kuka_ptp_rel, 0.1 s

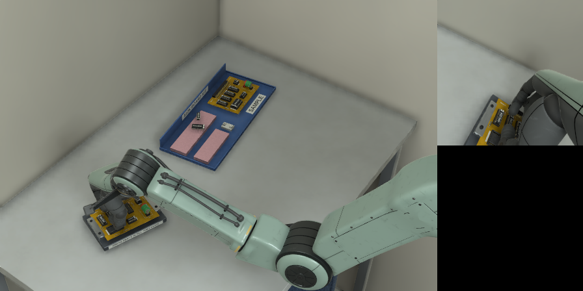R joints -18 29 82 -22 -81 35, 737 148 27, 0 0 -100, 94 -34 0, 9, tips 22 35 129, 24 74 131, 8 53 80, -13 50 71. Torso joints 721. Base. Camera -57 782 1193, 45 -56 -69, -78 -63 1

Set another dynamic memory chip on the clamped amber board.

PTP_REL {A1 -0.03, A2 0.03, A3 0.04, A4 -0.02, A5 -0.07, A6 0.00}
GRIP(5.4)
SET_thumb({thumb_x -0.5, thumb_y -1.5, thumb_z 0.2})
SET_index({index_x -0.4, index_y 1.1, index_z 0.1})
